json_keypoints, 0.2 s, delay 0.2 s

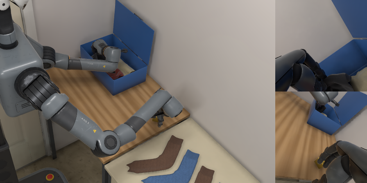R 595 -264 915, 0 -1 -100, 35 94 -1, 39, tips 17 19 124, 26 75 125, 6 75 124, -15 75 121. L 602 330 907, 3 48 -88, 6 -88 -48, 0, tips 12 -35 124, 24 -50 125, 6 -53 125, -13 -49 122. Base. Camera -189 -1133 2242, 43 57 -70, 84 -54 7
{"right": {"points": [595.0, -263.2, 1035.2, 584.4, -292.0, 915.5, 605.2, -236.3, 915.0], "thumb": [17.1, 19.1, 124.0], "index": [26.1, 74.9, 124.8], "middle": [5.6, 75.2, 124.4], "ring": [-15.1, 75.1, 121.3]}, "left": {"points": [598.1, 272.3, 1012.3, 602.2, 321.1, 902.3, 601.0, 338.8, 911.9], "thumb": [12.4, -34.7, 123.6], "index": [23.7, -49.7, 124.6], "middle": [5.6, -53.0, 125.1], "ring": [-12.7, -49.0, 121.7]}, "base": [0.0, 0.0, 0.000]}

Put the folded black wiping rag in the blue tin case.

{"right": {"points": [594.9, -263.1, 1035.3, 584.3, -291.9, 915.6, 605.1, -236.2, 915.1], "thumb": [17.2, 18.8, 124.0], "index": [25.6, 74.8, 124.8], "middle": [5.6, 75.3, 124.4], "ring": [-14.7, 75.2, 121.3]}, "left": {"points": [600.5, 250.0, 1004.7, 603.0, 298.4, 894.5, 601.8, 316.0, 904.0], "thumb": [20.2, -65.2, 110.2], "index": [22.8, -33.4, 117.0], "middle": [5.6, -43.1, 120.0], "ring": [-12.7, -47.2, 120.9]}, "base": [0.1, 0.0, 0.000]}
